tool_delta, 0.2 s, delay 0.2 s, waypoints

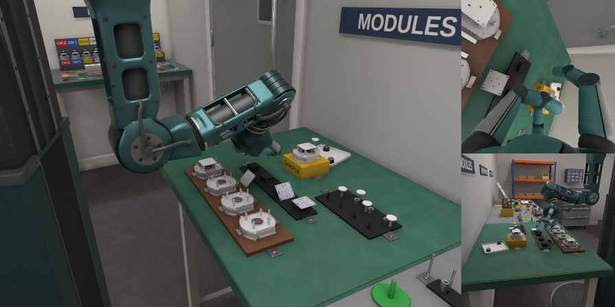R 55 346 789, 13 62 77, 77 -56 32, 52, tips 0 29 107, 32 18 153, -32 18 152. Base. Camera 429, -1 42 91, 100 2 0

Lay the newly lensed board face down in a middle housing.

R496497497517500418499t500501499i499499500m500500500 B500500500
